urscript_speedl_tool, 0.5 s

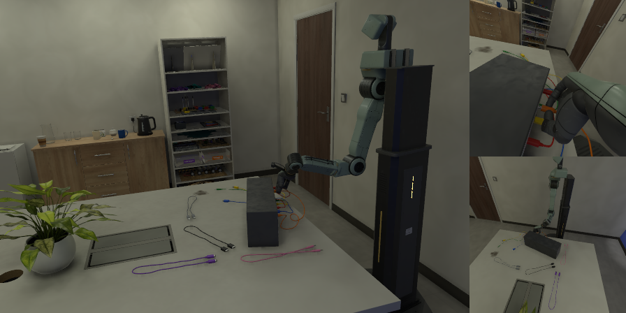R 196 711 1848, -35 94 2, 14 3 99, 0, tips 19 43 128, 25 67 131, 8 54 76, -13 51 67. Base. Camera 1574, -1 26 97, 100 5 0

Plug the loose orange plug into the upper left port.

speedl(in_tool([0.009, -0.002, 0.003, 0.00, 0.00, 0.00]), a=5)
rq_move(255)
set_thumb([0.000, 0.000, 0.000])
set_index([0.000, 0.000, 0.000])
set_middle([0.000, 0.000, 0.000])
set_ring([0.000, 0.000, 0.000])
set_base([0.000, 0.000, 0.000])
